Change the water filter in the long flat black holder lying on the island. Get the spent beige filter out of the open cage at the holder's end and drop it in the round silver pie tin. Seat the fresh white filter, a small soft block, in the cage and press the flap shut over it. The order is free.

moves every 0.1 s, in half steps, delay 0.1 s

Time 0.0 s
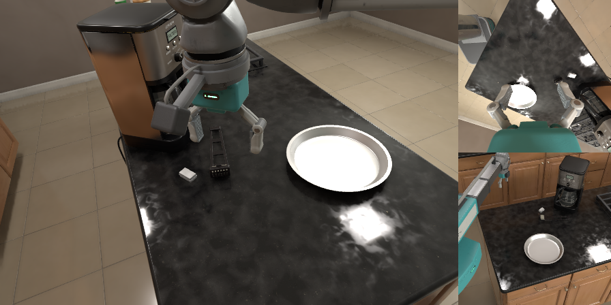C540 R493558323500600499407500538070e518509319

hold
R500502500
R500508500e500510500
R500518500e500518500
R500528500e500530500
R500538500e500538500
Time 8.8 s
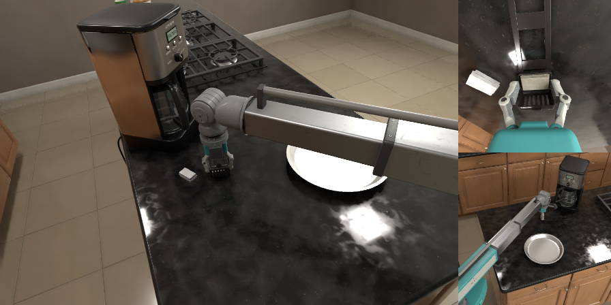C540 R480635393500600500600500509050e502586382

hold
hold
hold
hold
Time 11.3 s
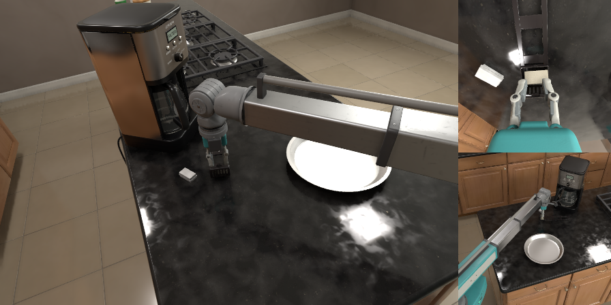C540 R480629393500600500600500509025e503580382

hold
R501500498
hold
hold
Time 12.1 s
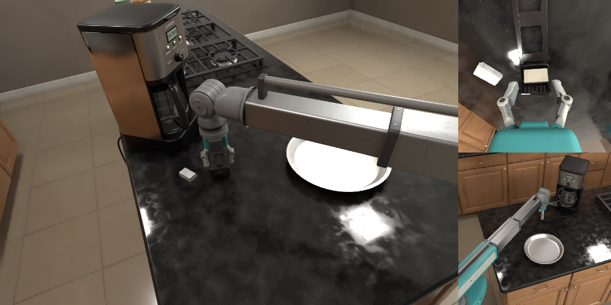C540 R480629392500600500600500510053e503580381

R500528500e500528500
R500530500e500530500
R500520500e500520500
hold
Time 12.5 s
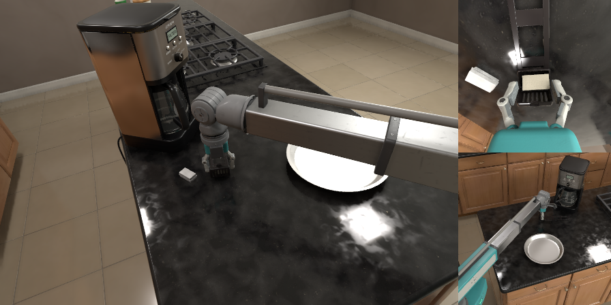C540 R481635392500600500600500510053e503586381

hold
R500498500500500500469
hold
hold
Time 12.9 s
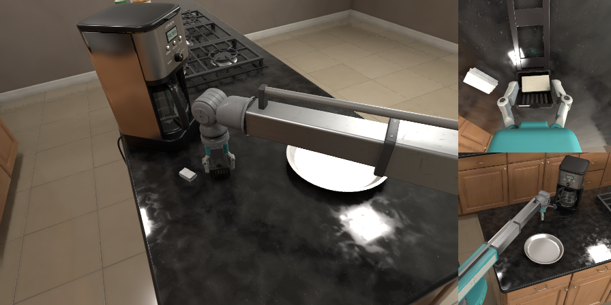C540 R481635392500600500600500510051e503586381

hold
hold
hold
hold
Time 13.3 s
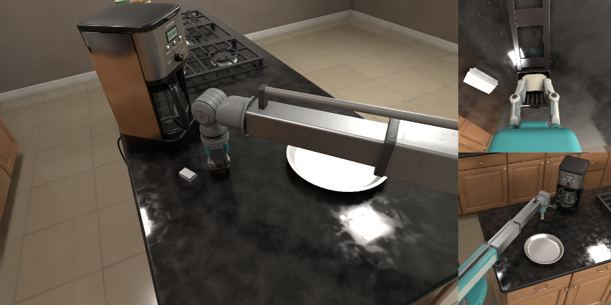C540 R481635392500600500600500510022e503586381

hold
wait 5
R500498500
R500490500e500490500
R500478500e500478500
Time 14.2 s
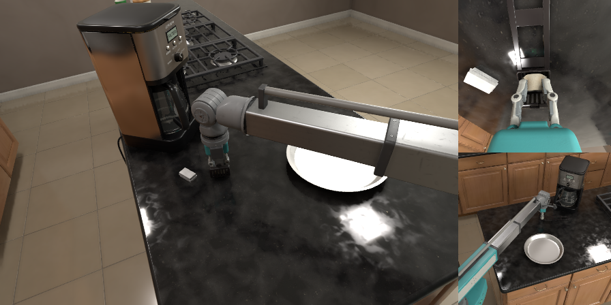C540 R480634392500600500600500510022e503586381

R500472500e500474500
R500480500e500480500
hold
hold
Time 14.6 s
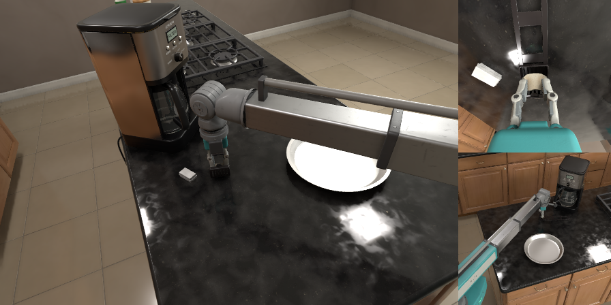C540 R480630392500600500600500510022e503581381

hold
hold
R513500519
R528500535500498500500
R553500533
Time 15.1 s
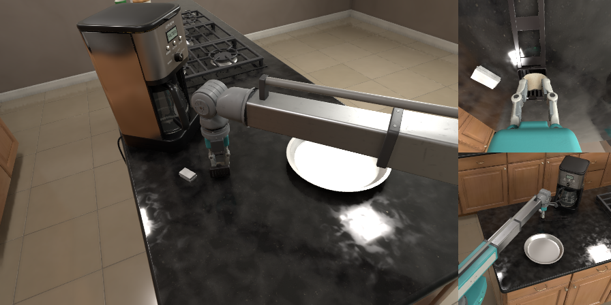C540 R482630395500600500600500510022e504581382

R571500518
R582498505
R581500500
R564500499
